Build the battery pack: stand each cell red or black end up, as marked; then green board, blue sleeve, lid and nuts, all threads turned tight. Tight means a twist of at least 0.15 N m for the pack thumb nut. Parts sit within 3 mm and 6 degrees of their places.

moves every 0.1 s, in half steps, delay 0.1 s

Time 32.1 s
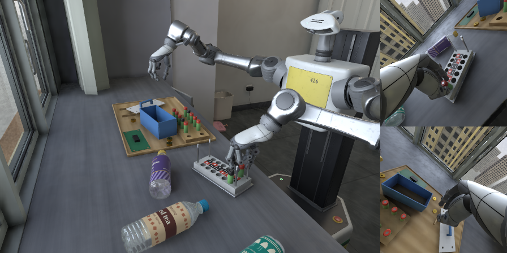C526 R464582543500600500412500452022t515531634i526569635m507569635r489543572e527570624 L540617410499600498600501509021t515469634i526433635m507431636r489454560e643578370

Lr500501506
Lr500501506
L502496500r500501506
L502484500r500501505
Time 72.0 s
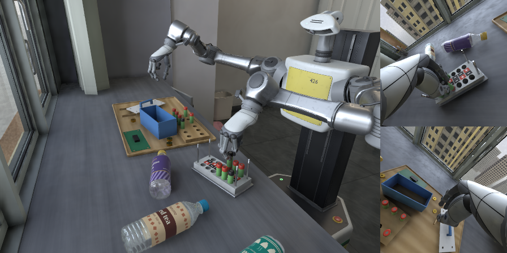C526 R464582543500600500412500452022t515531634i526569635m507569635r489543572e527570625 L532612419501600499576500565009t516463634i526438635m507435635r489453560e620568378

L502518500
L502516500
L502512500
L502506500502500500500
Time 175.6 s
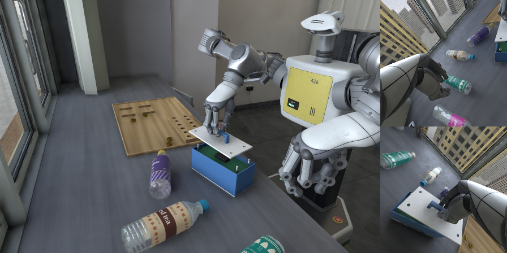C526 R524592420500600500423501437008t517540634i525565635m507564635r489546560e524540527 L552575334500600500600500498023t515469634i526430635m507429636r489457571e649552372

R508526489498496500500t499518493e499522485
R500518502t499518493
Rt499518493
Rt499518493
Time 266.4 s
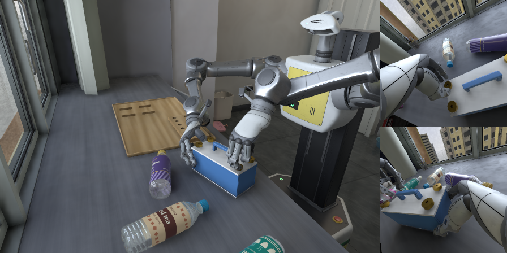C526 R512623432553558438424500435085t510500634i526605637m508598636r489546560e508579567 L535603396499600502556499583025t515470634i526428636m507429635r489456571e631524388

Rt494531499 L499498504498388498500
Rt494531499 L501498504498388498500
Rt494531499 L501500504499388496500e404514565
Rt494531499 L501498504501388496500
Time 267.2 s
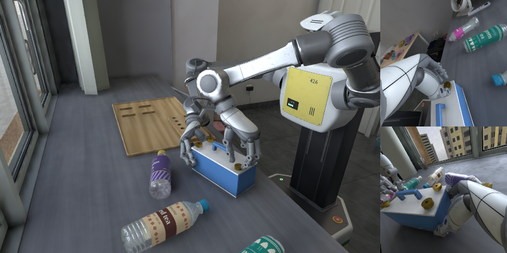C526 R512623433553558438424500435085t510500634i526605637m508598636r489546560e508578567 L534604396499600500417499556025t515470634i526428636m507429635r489456571e597524412

Rt494531499 L504508501
Rt494531499
Rt494531499
Rt494531499 Lt500499500i500501500m500501500
Rt494531499 Lt501495500i500505500m500504500
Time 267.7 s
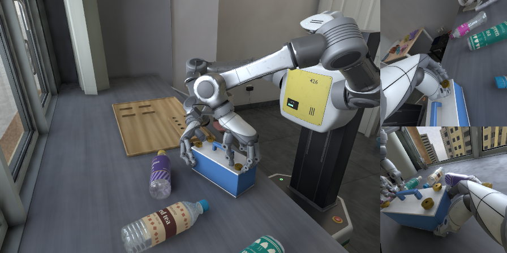C526 R512623433553558438424500435085t510500634i526605637m508598636r489546560e508578567 L534606397500600500415500552024t515470634i526428636m507429635r489456571e595526413

Rt494531499 Lt501494500i500506500m500505500
Rt494531499 Lt501495500i500506500m500505500
Rt494531499 Lt500499499i500502499m500501499
Rt494531499 Lt501487496i498507498m500506497r500500499
Rt494531499 Lt503475491i497512496m500511495r500500497
Rt494531499 Lt504469487i497516494m499514493
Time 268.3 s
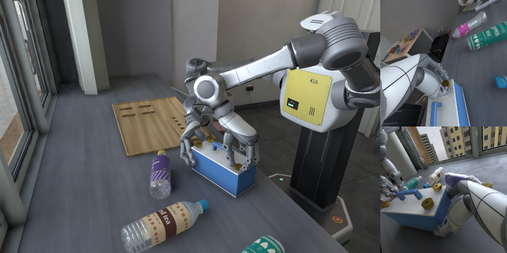C526 R512623433553558438424500435085t510500634i526605637m508598636r489546560e508578567 L534606397500600501415500552016t516466634i526433636m507433635r489456571e595526413

Rt494531499 Lt503470487r500500497
Rt494531499 L504498501500526500500t503470487m499514494r500500497
Rt494531499 L504498499500566502500t503470487i497516494r500500497
Rt494531499 L505498497500592502500t503471488r500500497
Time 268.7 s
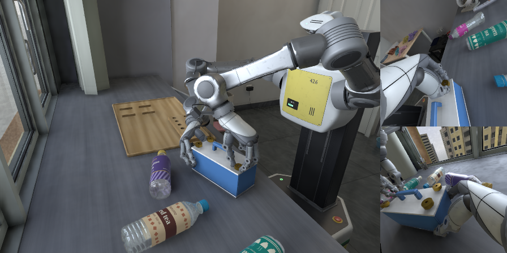C526 R512623433553557438424500435085t510500634i526605637m508598636r489546560e508578567 L534606397500600500422500563013t516464634i526434635m506434635r489456566e599524411

Rt494531499 L504498499500600500500t503470487r500499497e558476463
Rt494531499 L504498499500600500500t503470487r500499497
Rt494531499 L504498499500602502500t503470487
Rt494531499 L505498497502602502500t503470487r500499498e581500443
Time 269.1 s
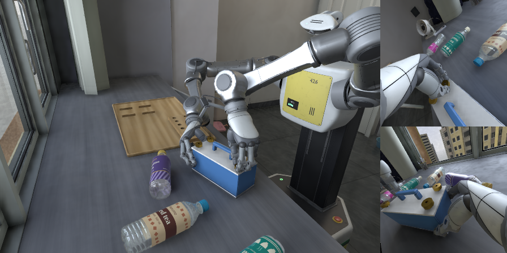C526 R512623433553557438424500435085t510500634i526605637m508598636r489546560e508578567 L534606397501600500475500597013t516464634i525435635m506435635r489455563e609520405

Rt494531499 L505498497502602502500t502470487
Rt494531499 L505498497500602502500t502470487m500512494r499499499
Rt494531499 L505498497500602502500t502470487r499499499e585528443
Rt494531499 L503498496502600502500t502470487
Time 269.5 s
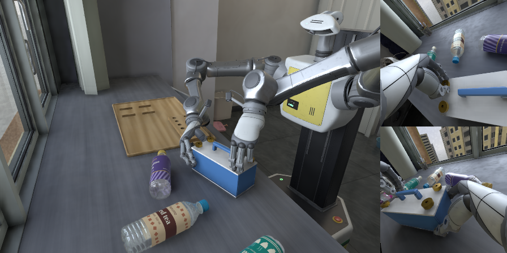C526 R512623433553558438424500435085t510500634i526605637m508598636r489546560e508578567 L534606397500600500548500588013t516464634i526434635m505435635r489454561e626521392

Rt494531499 L503498496502602500500t502470488
Rt494531499 L503498496502596502500t502470488e552520474
Rt494531499 L501498496502586502500t502470487
Rt494531499 L501498496502580502500t502470487
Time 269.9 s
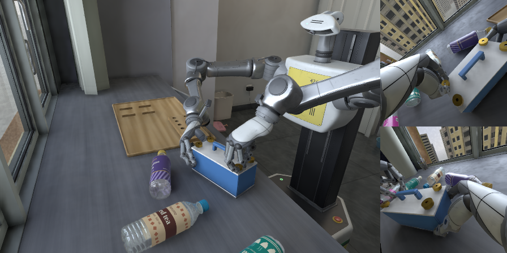C526 R512623432553558438424500435085t510500634i526605637m508598636r489546560e508578567 L535607396501600500594499534013t516464634i526434635m505435634r488454560e641526384

Rt494531499 L501498496500574502500t501470487e504532480
Rt494531499 L499498496500572502500t501470488m501512495e499568465
Rt494531499 L501498496502564500500t501470488e493578464
Rt493531499 L500496498502538500500t501470487
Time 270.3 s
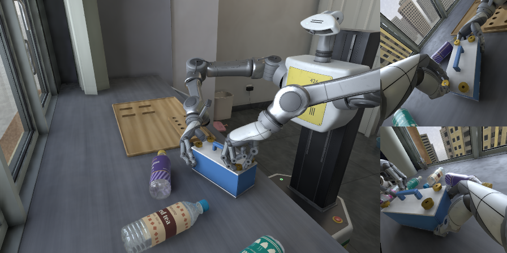C526 R512623433553558438424500435085t510500634i526605637m508598636r489546560e508579567 L535607396500600500598500478013t516464634i526434635m506435634r488454560e644532380

Rt493531499 Lt501470487
Rt493531499 Lt501470487
Rt493531499 Lt501470487
Rt493531499 L500498498500512500500t501470487e491522494
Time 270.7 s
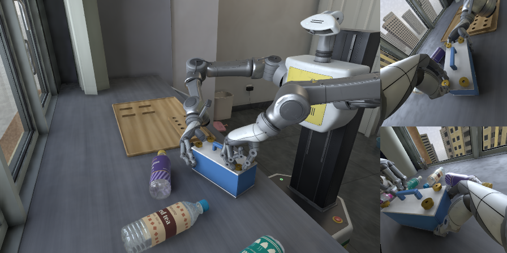C526 R512623432553558438424500435085t510500634i526605637m508598636r489546560e508579567 L535606396500600500593500462013t516464634i526434635m507434635r488454560e643538378

Rt493531499 L500498498500550500500t501470487
Rt493531499 L500498498500584500500t501471488
Rt493531499 L498498500502604500500t501471488
Rt493531499 L498498502502612500500t500471488
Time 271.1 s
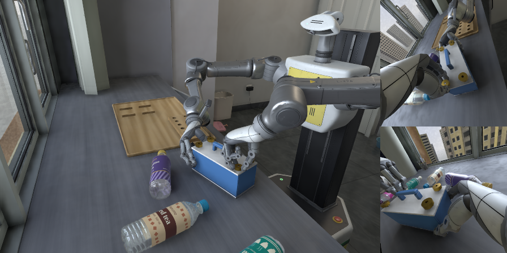C526 R512623432553558438424500435085t510500634i526605637m508598636r489546560e508579567 L535606396500600499576499435013t516463634i526434635m507434635r488454560e638545376

Rt493531499 L500498502502614500500t500471488
Rt493531499 L500498502500606500500t500471488e384534542
Rt493531499 L499496504500568498500t500471488
Rt493531499 L501496504t500471488
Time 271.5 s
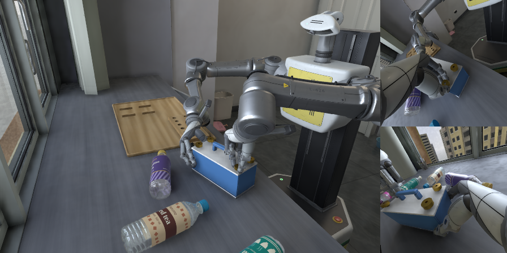C526 R512623432553558438424500435085t510500634i526605637m508598636r489546560e508579567 L534607395499600500506501400013t516463634i526434635m507434635r488454560e618555381

Rt493531499 Lt500471488
Rt493531499 Lt500471488
Rt493531499 L502496502500508500500t500471488
Rt493531499 L502498502500544502500t500471488
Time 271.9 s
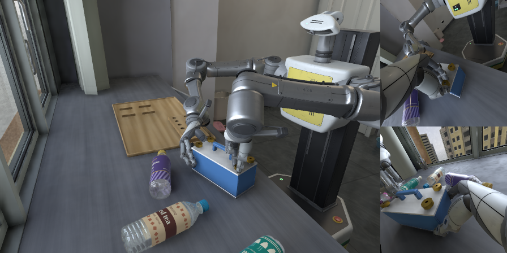C526 R512623432553558438424500435085t510500634i526605637m508598636r489546560e508579567 L534606396500600501494501400013t516464634i526434635m507434635r488454560e614556383

Rt493531499 L501498504498576500500t500471488e421512548
Rt493531499 L499496504498558500500t500471488
Rt493531499 L501496504500524500500t500471488
Rt493531499 Lt500471488
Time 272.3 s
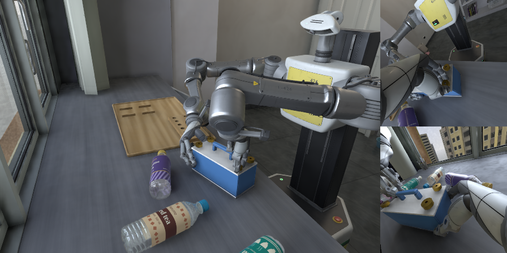C526 R512623432553557438424500435085t510500634i526605637m508598636r489546560e508579567 L534606396500600501458500409013t516464634i526434635m507434635r488454560e605557388

Rt493531499 Lt500471488
Rt493531499 Lt500478492i498512496m500510496
Rt493531499 Lt500492498i499504499m500504499
Rt493531499 L502492502t500501500i500499500m500499500
Rt493531499 L502484502
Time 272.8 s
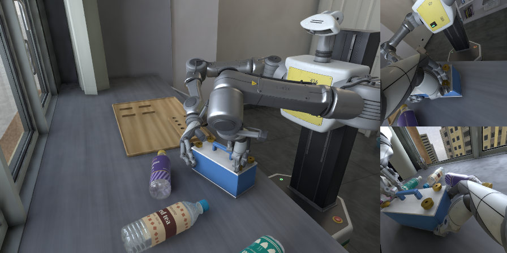C526 R512623432553558438424500435085t510500634i526605637m508598636r489546560e508579567 L534606396499600501457501410014t516464634i526434636m507434635r488454560e604557388

Rt493531499 L502476502498494500500
Rt493531499 L504482501498458500500t500501500i499500500m500499500
Rt493531499 L504492501500418500500t499504500i500497500m500496500r500501504e565488460
Rt493531499 L504498499502400500500t499505500i500496500r501503507e589480454
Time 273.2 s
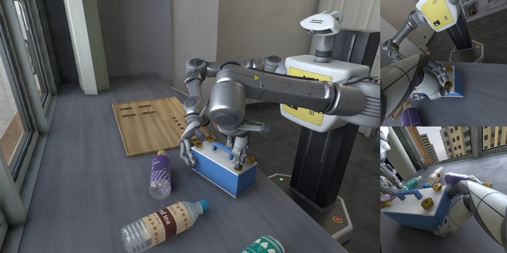C526 R512623432553557438424500435085t510500634i526605637m508598636r489546560e508579567 L534603396500600499476499403017t516466634i526432636m507432635r488454560e612555384

Rt493531499 L504498499502396500500r501503507
Rt493531499m500480498 L504496501502394502500m500499500r500501506
Rt493531499 L504496501502394502500r500500504e599466475
Rt493531499 L504496501502394502500r500500503
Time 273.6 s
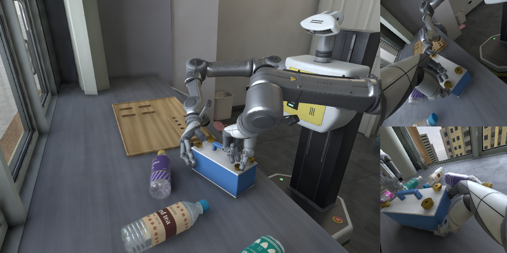C526 R512623432553558438424500435085t510500634i526605637m508598636r489546560e508579567 L534603395501600500541499409025t515470634i526429636m507429635r489457568e628551378

Rt493531499 L504498503500396502500
Rt493531499 L503498505500404502500e551442510
Rt493531499 L503498505500412502500
Rt493531499 L503496505499416504500e515454517
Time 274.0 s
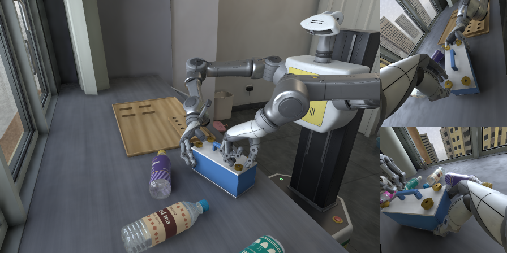C526 R512623432553558438424500435085t510500634i526605637m508598636r489546560e508578567 L534603395502600500592499462025t515470634i526428636m507429635r489457571e643539377

Rt493531499 L503498505499416504500
Rt493531499 L503498507500416502500
Rt493531499 L501500504500408500500
Rt493531499 L499498504500400500500e443482521
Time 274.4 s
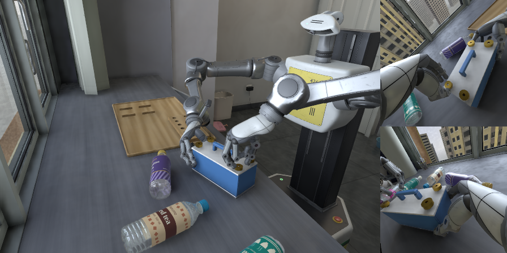C526 R512623432553558438424500435085t510500634i526605637m508598636r489546560e508578567 L535603396501600501597499522025t515470634i526428636m507429635r489457571e645533380

Rt493531499 L499498504498398502500
Rt493531499 L499496504496396499500e412474542
Rt493531499 L502498502498394498500
Rt493531499 L501496504498394498500e401478558
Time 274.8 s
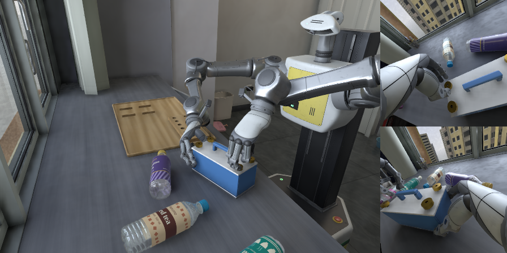C526 R512623432553558438424500435085t510500634i526605637m508598636r489546560e508578567 L535603396499600502557499582025t515470634i526428636m507429635r489457571e632528386

Rt493531499 L501498504498396498500
Rt493531499m499480498 L499498504496396497500e403488568
Rt493531499 L500500502499396496500e407496569
Rt493531499 L501496504498396498500
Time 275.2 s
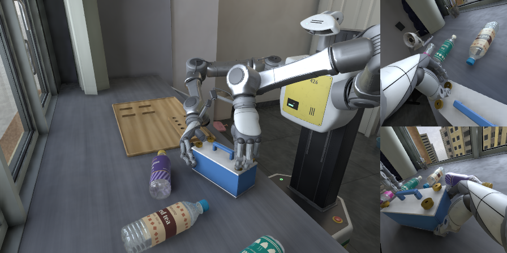C526 R512623432553558438424500435085t510500634i526605637m508598636r489546560e508578567 L534603396499600501483499599025t515470634i526428636m507429635r489457571e613524397

Rt493531499 L502498502498396498500e419506572
Rt493531499 L502502502501402496500e423502579
Rt493531499 L499508504500438498500
Rt493531499 L502518502
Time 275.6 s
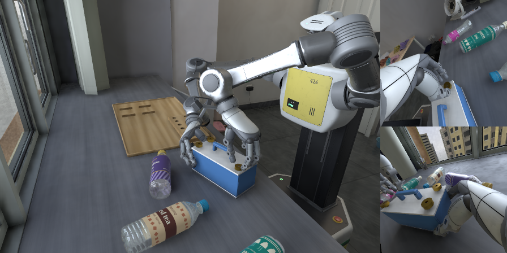C526 R512623432553558438424500435085t510500634i526605637m508598636r489546560e508578567 L534604396500600501420499561025t515470634i526428636m507429635r489457571e598524411

Rt493531499 L504516499500496500500
Rt493531499
Rt493531499
Rt493531499
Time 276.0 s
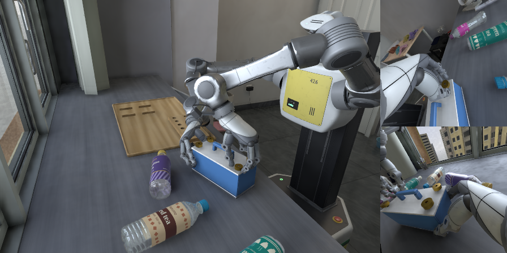C526 R512623433553558438424500435085t510500634i526605637m508598636r489546560e508578567 L534606396500600501415499552025t515470634i526428636m507429635r489457571e595526413

Rt493531499 Lt500499500i500503500m500502500
Rt494531499 Lt501496500i500506500m500505500
Rt494531499 Li500506500m500505500
Rt494531499 Lt501496501i500506500m500502500
Rt494531499 Lt500501500i500502499
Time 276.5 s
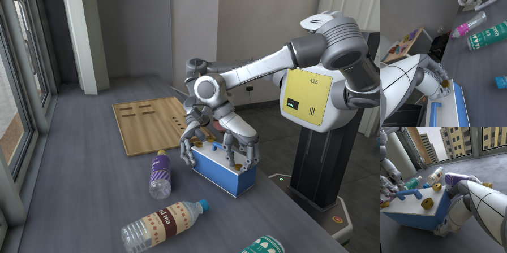C526 R512623433553558438424500435085t510500634i526605637m508598636r489546560e508578567 L534606396500600501415499552019t516467634i526433636m507432636r489457571e595526413

Rt494531499 Lt501490497i499506498m500506497r500500499
Rt494531499 Lt502479492i498511496m500512495r500500497
Rt494531499 Lt502479492
Rt494531499 L502496502500508500500t502480493r500500497
Rt494531499 L504496501500546500500t502480493r500500497e517484495
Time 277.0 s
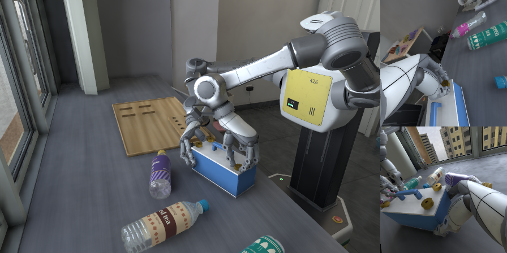C526 R512623433553558438424500435085t510500634i526605637m508598636r489546560e508578567 L534607396500600501415500553015t516465633i526435635m507433635r489457568e595526413

Rt494531499 L504498501500588502500t502480493i498511496r500500497
Rt494531499 L506496501500608502500t502477492i497512496m499512495r500499497
Rt494531499 L506496499500612502500t503474490i497513495m499513494r500499497
Rt494531499 L506498499500614502500t503471488i497515494m499514493r500499497e580486444
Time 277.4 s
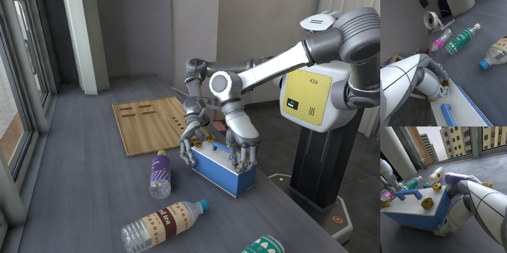C526 R512623433553558438424500435085t510500634i526605637m508598636r489546560e508578567 L534606396500600501462500592015t516466634i526435635m507434635r489456564e604520409

Rt494531499 L506498499500606502500t503471488m499513494r500499497
Rt494531499 L506496501500568502500t503470488
Rt494531499 Lt503471488m500509496r500499499
Rt494531499 Lt503472488i497518493r500498499
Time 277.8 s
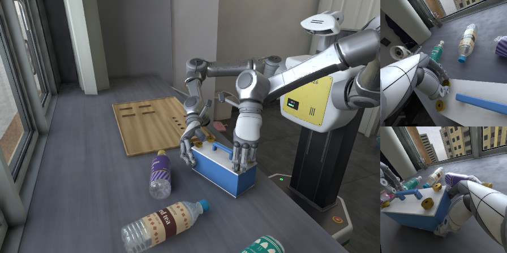C526 R512623432553558438424500435085t510500634i526605637m508598636r489546560e508579567 L535607396500600500521500598013t516465633i526434636m506437634r489455561e619518398

Rt494531499 Lt503472488
Rt494531499 L502496500500508500500t502472489
Rt494531499 L502496500500548500500t502472489
Rt494531499 L502496498502588500500t502472489e573520449
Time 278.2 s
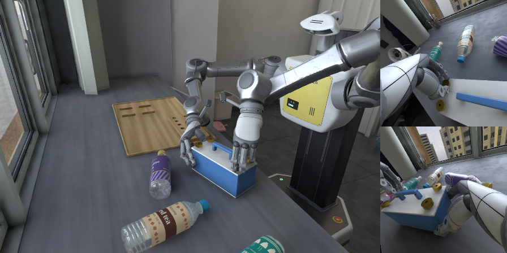C526 R512623432553558437424500435085t510500634i526605637m508598636r489546560e508579567 L535607396500600500527500596012t516464633i527434635m506436634r489453560e620519397

Rt494531499 L504498499502608502500t502473489
Rt494531499 L504498499500612502500t502472489i495519493e583532449
Rt494531499 L500496502502606502500t502474489i495521492m500506497
Rt494531499 L499498504502598500500t502475489i495523491m500502499
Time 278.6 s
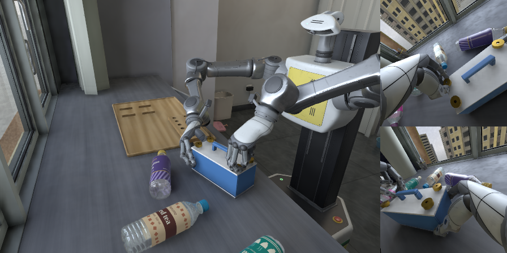C526 R512623433552558437423500436085t510500634i526605637m508598636r489546560e508579568 L535607395500600500586500551009t517462633i526431636m506442632r489453560e637524387

Rt494531499 L499498506502572502500t502474489i496525490m500498501e518504493
Rt494531499 L500496510502536502500t502475489m500494503
Rt494531499 Lt501476490
Rt494531499 Lt501476490m500498501
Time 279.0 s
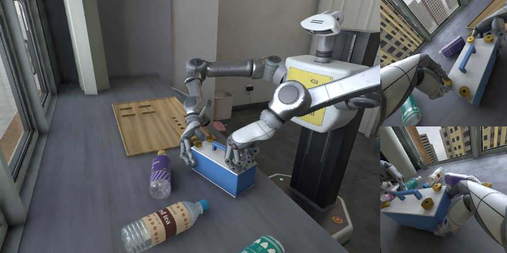C526 R511623433553558437424500436085t510500634i526605637m508598636r489546560e508579568 L535606394499600500599501511009t517461632i524430636m506441632r489453560e644525384

Rt494531499 Lt500479491i498523491m500507496
Rt494531499 Lt500490497i500511497m500504498
Rt494531499 L500496512t500499500i500499500m500498501
Rt494531499 L502488513t500501500
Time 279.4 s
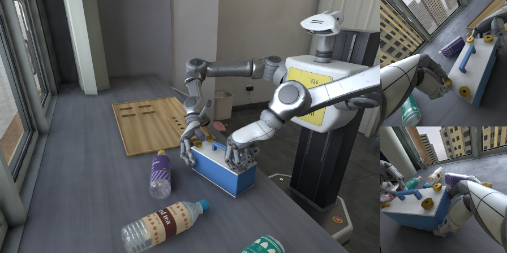C526 R512623433553558438424500435085t510500634i526605637m508598636r489546560e508579568 L535606394499600500599501511009t517462633i524430636m506444631r489453560e644525384

Rt494531499 L502478511m500495502
Rt494531499 L500480508t500500499i500500499m500496501
Rt494531499 L500486508t500502500i500499500m500497500
Rt494531499 Lt499507501i500496500m500491502r500502505
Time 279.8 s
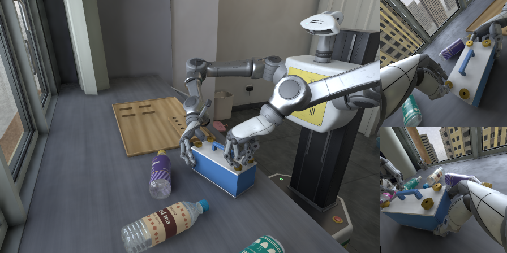C526 R512623433553558437424500435085t510500634i526605637m508598636r489546560e508579568 L535603396499600501599501511013t517463632i524429636m506439633r489453560e644524385

Rt494531499 Lt499507502i501498500m501490502r500503507
Rt494531499 L502508500t499506501i501500499r500503507
Rt493531499 L502520500m500496501r500501506
Rt493531499 L502520502
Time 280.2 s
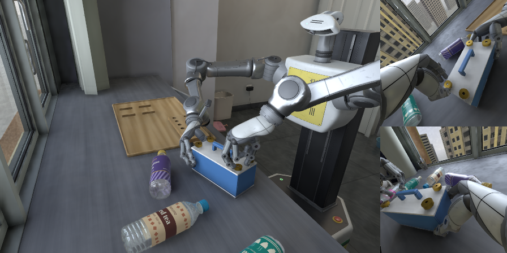C526 R512623433553558437424500435085t510500634i526605637m508598636r489546560e508579567 L535604396499600501599500511026t515470634i525427636m507429635r489456568e644524385

Rt493531499 L502508502t500501500m500499500r500500503
Rt493531499
Rt493531499
Rt493531499
Rt493531499 L502498502
Rt493531499 L499498504
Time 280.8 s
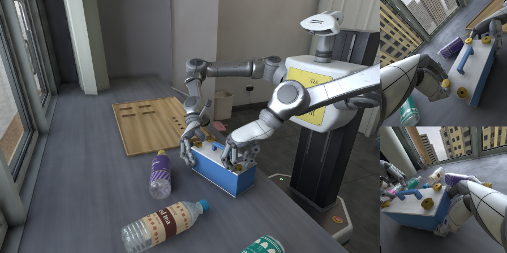C526 R512623433553558438424500435085t510500634i526605637m508598636r489546560e508579567 L535606396500600501599500511028t515471634i525427635m507428635r489456571e643525384

Rt493531499 L497498505
Rt493531499
Rt493531499
Rt493531499
Rt493531499
Rt493531499 Lt500497500i500504500m500503500
Rt493531499 Lt501496500i500505500m500504500
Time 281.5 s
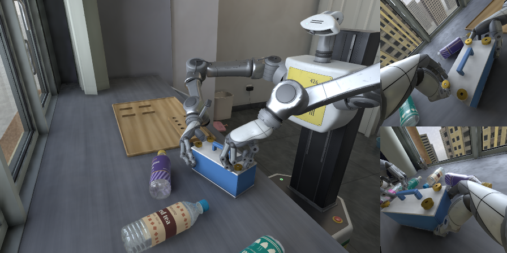C526 R512623433553558438424500435085t510500634i526605637m508598636r489546560e508579567 L534606396500600501599500511028t515471634i525427635m507428635r489456571e643525384

Rt493531499 Li500505500m500504500
Rt493531499 Lt500497500i500505500m500505500
Rt493531499 Lt500502500i500505500m500505500
Rt493531499 Li500505500m500505500
